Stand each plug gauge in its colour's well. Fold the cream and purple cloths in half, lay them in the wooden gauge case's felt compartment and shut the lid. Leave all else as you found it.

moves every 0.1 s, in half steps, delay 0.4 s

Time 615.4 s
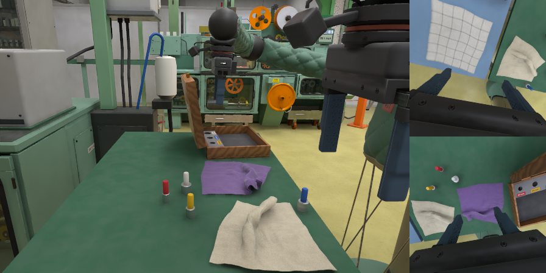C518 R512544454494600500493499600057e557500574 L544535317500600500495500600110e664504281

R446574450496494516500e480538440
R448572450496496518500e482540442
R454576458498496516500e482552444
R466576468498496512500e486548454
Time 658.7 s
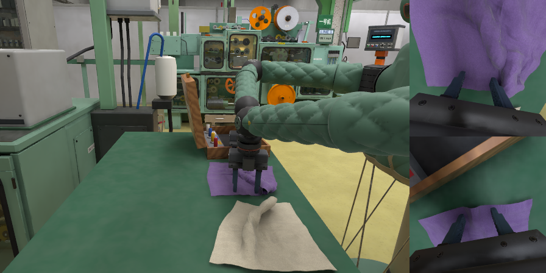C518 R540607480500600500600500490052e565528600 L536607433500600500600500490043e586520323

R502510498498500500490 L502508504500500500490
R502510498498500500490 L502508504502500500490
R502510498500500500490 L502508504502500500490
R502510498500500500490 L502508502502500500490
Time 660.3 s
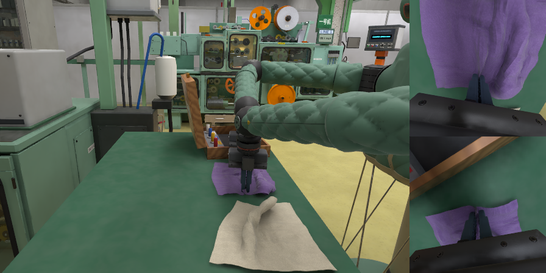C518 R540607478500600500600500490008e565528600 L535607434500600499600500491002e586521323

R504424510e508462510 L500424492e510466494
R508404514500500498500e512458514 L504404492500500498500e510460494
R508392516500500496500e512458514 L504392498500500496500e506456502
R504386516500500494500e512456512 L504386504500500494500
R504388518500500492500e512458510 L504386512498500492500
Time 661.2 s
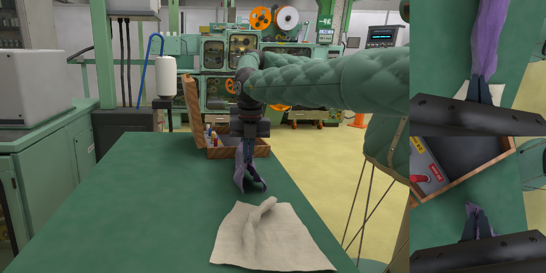C518 R540580482503600500599497490007e568516604 L536580433503600500600497491002e590509321

R522458600500488494500 L540458600498488494500e452476572
R522482608500488494500 L544482608498488494500e446480586
R521494610500488494500 L543494610500488494500e448486586
R523498610502488496500 L544498608502488496500e450494586
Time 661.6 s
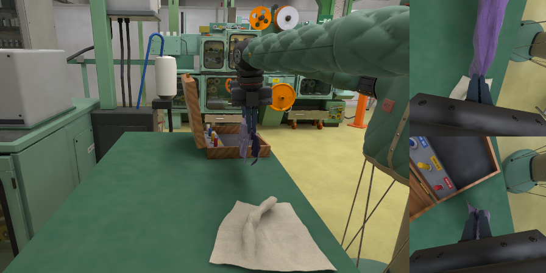C518 R542560492509600499599491493007e575507611 L539560442508600500599492494002e588498327

R524498608502490496500 L542498608502488496500e452494590
R522498606502490498500 L538498608502490498500e454494594
R520498606502492498500 L534500606500492498500e456498598
R520498606502494498500 L532500606500494500500e460498600
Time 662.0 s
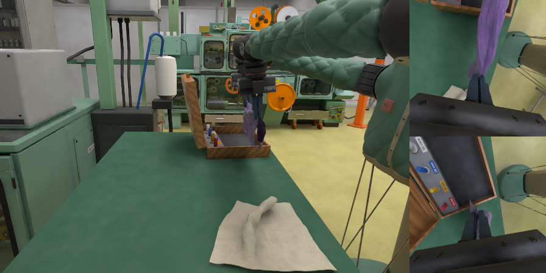C518 R546557514512599500599488502007e588509627 L547557465512599499599488502002e579492342

R520500606500494500500 L530500608502494500500e464498604
R518500604500494500500 L528502606502494500500e468500604
R518506602502496500500 L526508602e470506604
R514528592502496500500 L524530590500496500500e472518596
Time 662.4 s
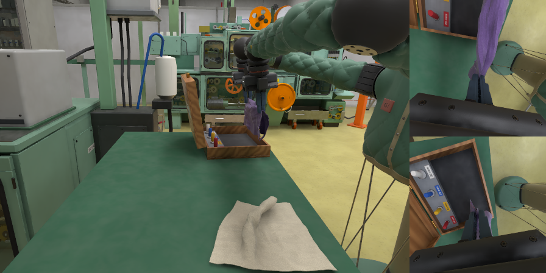C518 R550557536514599501599486508007e604513642 L554557487514599500599486509002e570489361

R512554572502496500500 L518554572e474532582
R506574542 L510576542502496500500e476546554
R500586518 L500588516e478554532
R488586500500500502500 L486586498502498502500e482554518
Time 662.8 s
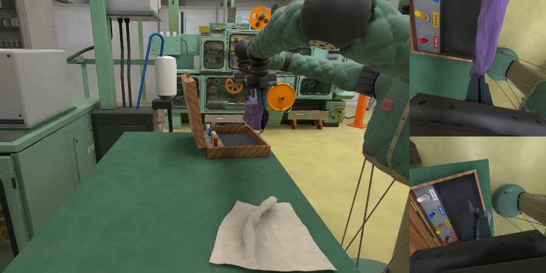C518 R553559558514599502598486512007e622518653 L560558509514599501598486512002e564487381

R474578494 L474580494e484552514
R460564492500500504500 L460566492500500504500
R448556492 L450558492
R446552492 L444552490
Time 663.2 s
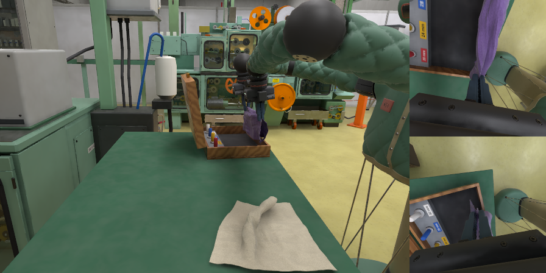C518 R554575567514599502598486513007e631523658 L561575518514599502598486514002e559494392

R444552492 L444552490500500500500
R444552490500500498500 L444554490500500498500e490548512
R446550490e446512472 L448550490
R456544492e450508472 L458544492
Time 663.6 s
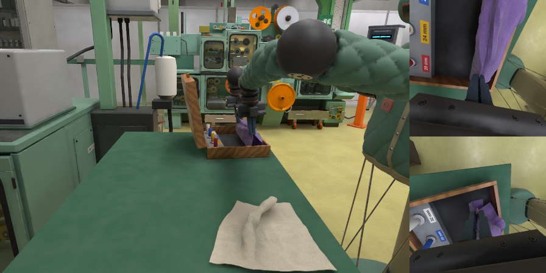C518 R546587566513599502598487513007e626527656 L553587517512599502598488514002e557502393

R470532496 L472534494500500500500
R488516496 L486518496
hold
hold
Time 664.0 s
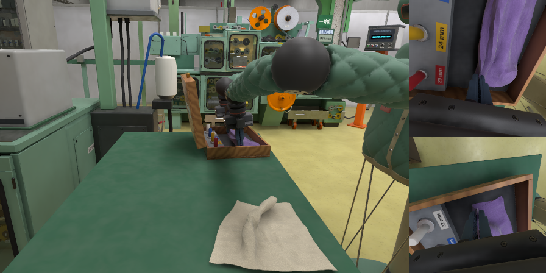C518 R534599564514599502598486513007e616529651 L541599515514599502598486514002e555510394

hold
hold
hold
L502496496
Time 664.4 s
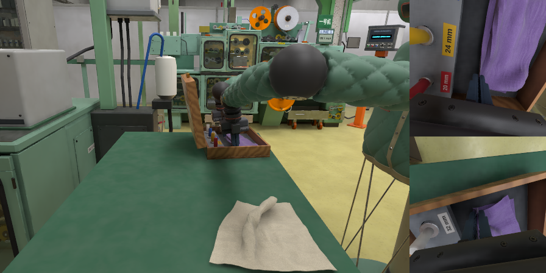C518 R530604563514599502598486513007e613530649 L537604514514599502598486514002e555513394

L502496494
hold
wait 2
R496496498500500500514 L496496496500500500519
R490494498 L492494496
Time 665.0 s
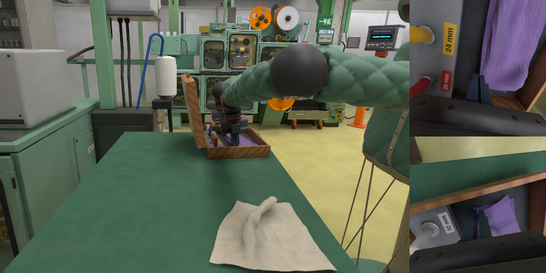C518 R530604563514599502598486513007e613530649 L537604514514599502598486514002e555513394

R486490496 L486490496
R484484496 L484484496
R482478496 L482478496
R484470496 L484470496
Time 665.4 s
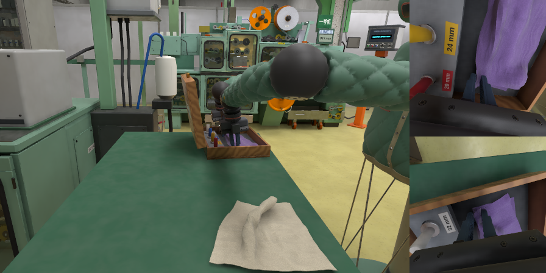C518 R529604563514599501598486513021e613530649 L536604514514599502598486514020e555513394

R486454494 L486456496
R490438496500500502515 L490438496500500502515
R504418494500500510500 L504418494498500512500e510450500
R520408486498500518521e522476512 L520408486498500520530e516428494
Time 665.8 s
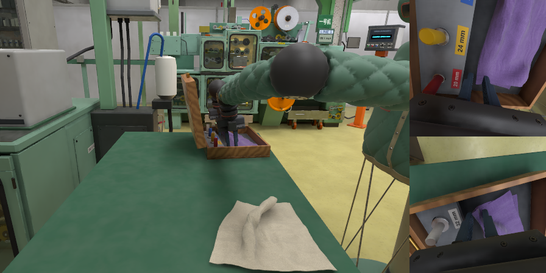C518 R526601563514599502598486513021e610530647 L532601513514599502598486514021e555513393

R528416458498500520500e508476504 L528416458498500520500e522434464
R524436424498500516515e476480484 L522438422498500514515e524456432
R512468396500500508500e444488464 L510470394e524484414
R503486386e426490450 L503488386500502502500e524500408
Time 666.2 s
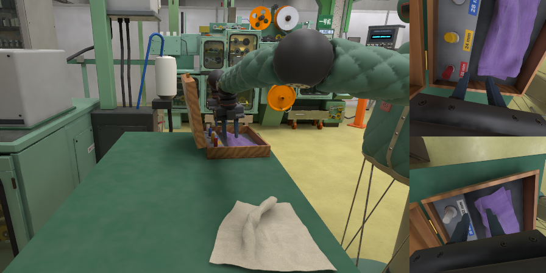C518 R524588562510600501599490513047e611527647 L531588512509600501599491514046e556506392

R503496386500502500500e420494444 L501496386e526510408
R507496386e420494438 L503494386e532506404
R511494386e420494434 L507494386e536510406
R509492384e418494426 L507492384e540512406
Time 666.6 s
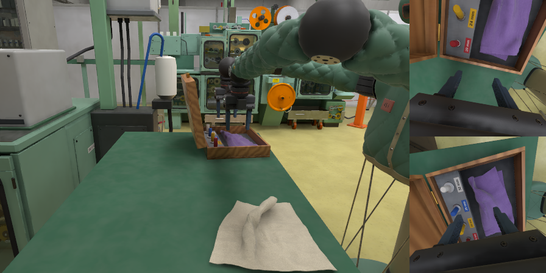C518 R529577549500600500599500514066e608521646 L535577499500600500599500514066e562494378

R507494386500502500500e422496424 L507494386e542514408
R505496386e422496420 L503494384498502500500e546516410
R505496384e424496416 L503496384e550518410
R507494384e428498412 L503496386500502500500e554518414
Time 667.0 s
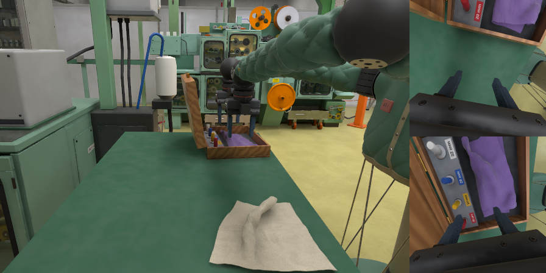C518 R529577523500600500599500512066e593519634 L535577473499600500599500513066e570494357

R507494386e432498408 L505494386e556518418
R507494386500502500500e434498406 L505494386e560520420
R507494386e438498402 L505494386e562522424
R507494386e442502398 L505496384498502500500e564524426
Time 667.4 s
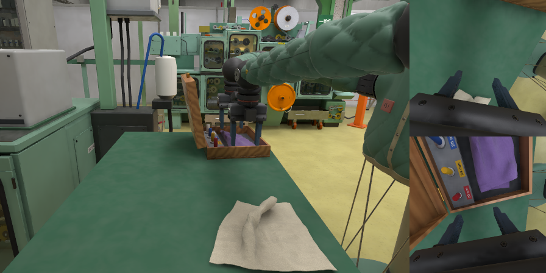C518 R530576502500600501599500512066e579517618 L536576452499600500599501512066e581496337

R505494388e448502398 L503494386e564524432
R505494388e452502396 L503494386e566526434
R507496388498502500500e456504394 L503494388e566524440
R507494388e460504392 L505494388500502500500e568524444
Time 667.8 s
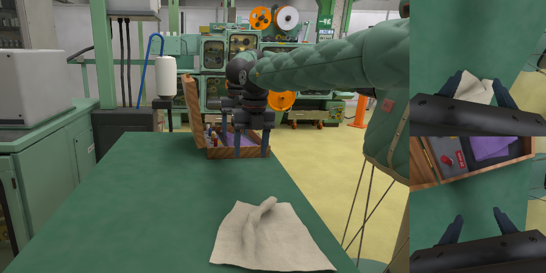C518 R531576479500600501599500511066e566515599 L536576429500600500599500512066e595498319

R507494390 L505494390e566524450
R505494390 L505494390e566524454
R505494390500502502500 L503492390
R504496392 L503494390
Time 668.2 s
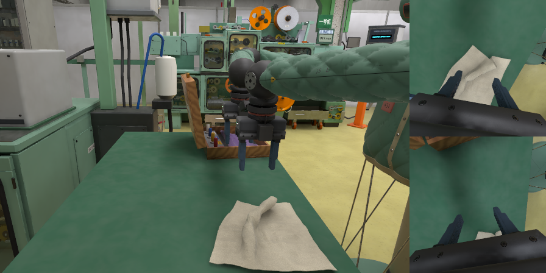C518 R532575452501600500600499510066e556513579 L537575402499600500599501510066e611503304

R507496390 L503496390498502500500
R506500398 L502500398e552522472
R504510420 L504510420e536516482
R502518450 L504518450
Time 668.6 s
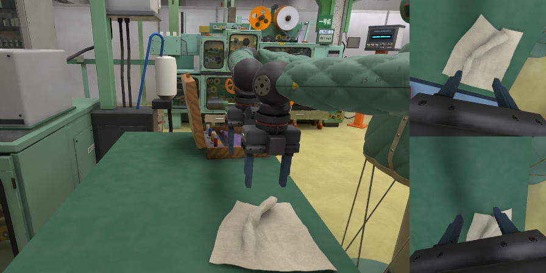C518 R532574429500600501600500509066e551513557 L537574379500600500600500510066e627507293

R502514482 L502514480
R502504498
R502498502498502500500
L502496502500500500500
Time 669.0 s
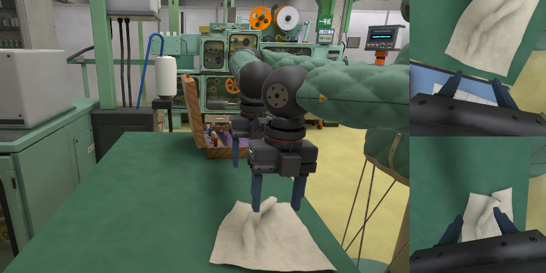C518 R533576410500600501600500509066e548513536 L538576359500600500600500509066e640512287

hold
hold
hold
L502494506
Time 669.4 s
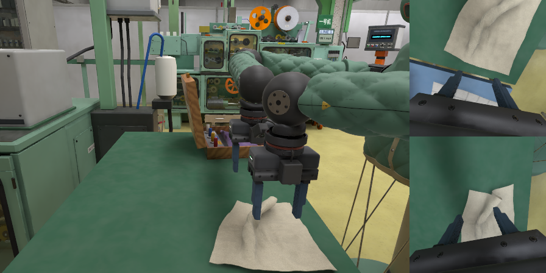C518 R533578408500600500600500508066e548515534 L538578358500600500600500509066e641513286

L504494508
hold
L502496504
hold
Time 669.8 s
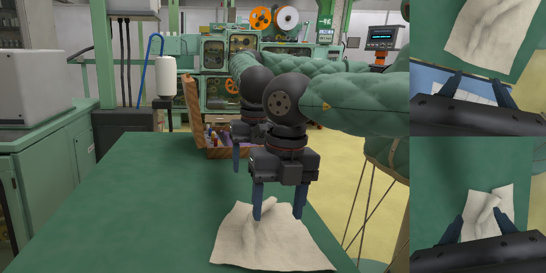C518 R533578408500600500600500508066e548515534 L538578357500600500600500509066e642513286

hold
R498514508500500500488
R496532514500500500470
R494548518
R494554520500500502478
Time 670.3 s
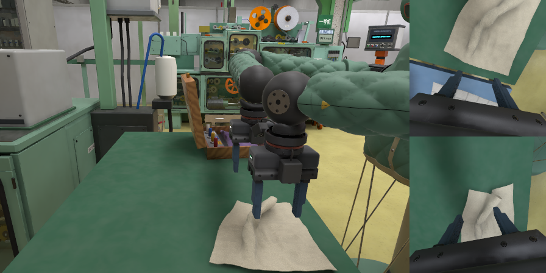C518 R533578408500600500600500508066e548515534 L538578358500600500600500509066e641513286

R494558520
R494560518500500500496
R496566514
R498568508
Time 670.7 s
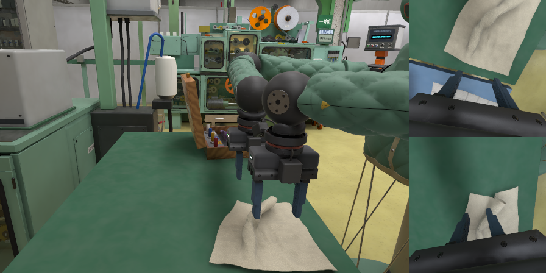C518 R532585410500600500600500508025e548518535 L538578359500600500600500509066e641513286

R500562506
R498546504
R482524504
R464506506e498512490
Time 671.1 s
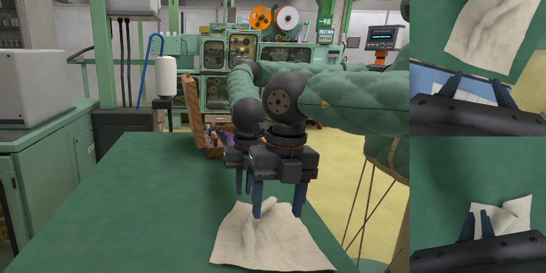C518 R531599413500600500600500508014e547525538 L538577358500600500600500509066e641513286

R448504510e500508490
R442504512
R438504512500500502500
R438504512
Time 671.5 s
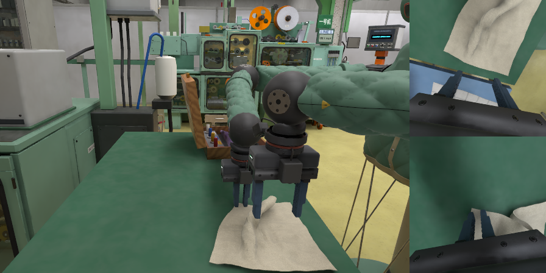C518 R528607414500600500600500508014e547531537 L538577359500600500600500509066e641513286

R442504512
R452500512
R470482510
R492460506500500502516
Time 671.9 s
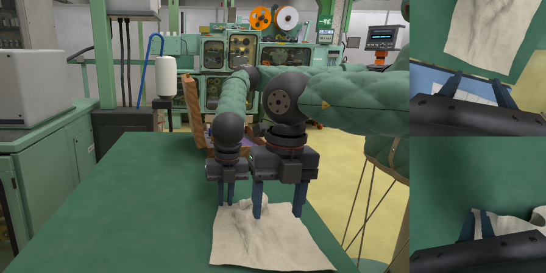C518 R517607415501600500600499509014e547531537 L538578358500600500600500509066e641513286

R530436498 L504496508
R560424494500502500531 L504494512500502500500
R574424492 L504494516
R574426492500502500514 L502496516500502500500
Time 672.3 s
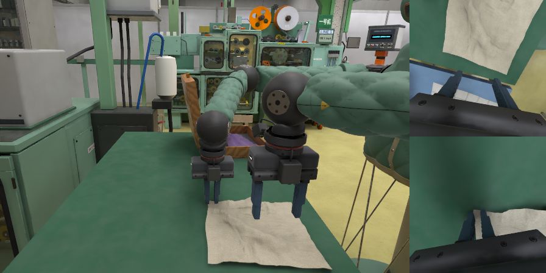C518 R509605417500600500600500508014e547531536 L537578358500600500600500509066e641513286

R572430492500502500500 L500498516500502500500
R568430492500502500507 L500498514
R556444494 L502496512500502500500
R540460496 L502496510
